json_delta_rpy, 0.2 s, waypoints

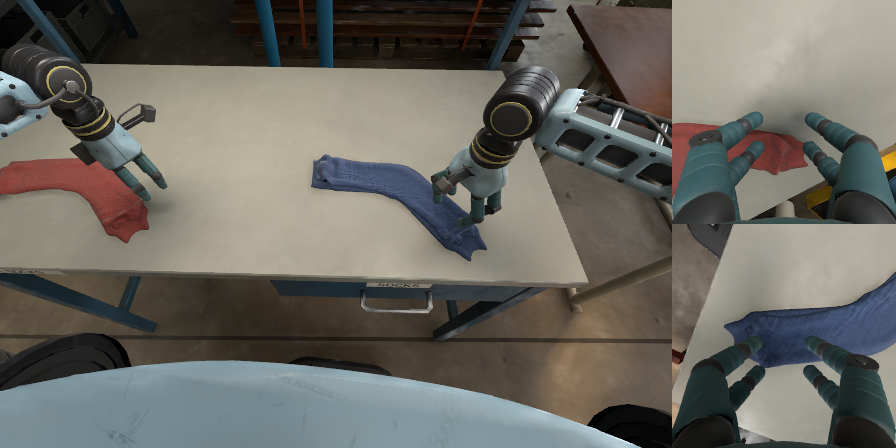R 450 -178 883, 0 0 -100, 78 63 0, 44, tips 19 -30 131, 19 30 131, -19 30 131, -19 -30 131. L 435 426 881, 1 0 -100, -56 -83 0, 43, tips 18 30 131, 19 -30 131, -19 -30 131, -19 30 131. Base. Head 7 60. Camera 119 9 1346, 49 6 -87, 12 -99 0

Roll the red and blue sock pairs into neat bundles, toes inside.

{"right": {"position": {"x": 6.5, "y": 5.4, "z": -0.9}, "rotation": {"roll": 0.1, "pitch": -0.1, "yaw": 0.0}, "thumb": {"thumb_x": 0.0, "thumb_y": -0.2, "thumb_z": 0.2}, "index": {"index_x": 0.0, "index_y": 0.4, "index_z": 0.0}, "middle": {"middle_x": 0.0, "middle_y": -0.1, "middle_z": 0.1}, "ring": {"ring_x": 0.0, "ring_y": -0.4, "ring_z": 0.1}}, "left": {"position": {"x": -22.5, "y": 64.4, "z": -0.9}, "rotation": {"roll": -0.1, "pitch": 0.1, "yaw": -8.1}, "grip": 0.39, "thumb": {"thumb_x": 0.0, "thumb_y": -0.1, "thumb_z": 0.0}, "index": {"index_x": 0.0, "index_y": 0.0, "index_z": -0.3}, "middle": {"middle_x": 0.0, "middle_y": 0.6, "middle_z": -0.7}, "ring": {"ring_x": 0.0, "ring_y": -0.4, "ring_z": -0.3}}, "base": {"forward": 0.1, "left": 0.2, "turn_left": 0.0}}
